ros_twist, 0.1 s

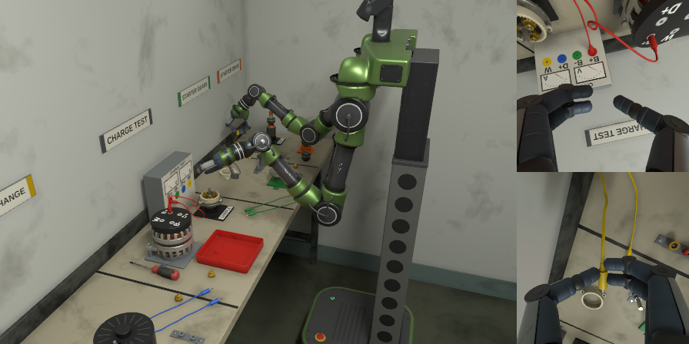R 718 -334 137, 16 -3 -99, -87 -48 -13, 5, tips 0 -12 128, 12 10 130, -12 11 130. L 580 330 258, 83 8 -55, 10 95 29, 26, tips 0 22 130, 12 -21 131, -12 -21 130. Base. Camera -120 1607 964, 32 -84 -44, -94 -35 -2

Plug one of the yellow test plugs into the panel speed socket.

right_twist: {linear: {x: -0.017, y: -0.012, z: 0.238}, angular: {x: -0.28, y: -0.65, z: 0.49}}
right_gripper: {position: 0.000}
right_thumb: {thumb_x: 0.000, thumb_y: 0.000, thumb_z: 0.000}
right_index: {index_x: 0.000, index_y: 0.000, index_z: 0.000}
right_middle: {middle_x: 0.000, middle_y: 0.000, middle_z: 0.000}
left_twist: {linear: {x: 0.000, y: 0.000, z: 0.000}, angular: {x: 0.00, y: 0.00, z: 0.00}}
left_gripper: {position: 0.026}
left_thumb: {thumb_x: 0.000, thumb_y: 0.000, thumb_z: 0.000}
left_index: {index_x: 0.000, index_y: 0.000, index_z: 0.000}
left_middle: {middle_x: 0.000, middle_y: 0.000, middle_z: 0.000}
cmd_vel: {linear: {x: 0.000, y: 0.000}, angular: {z: 0.00}}
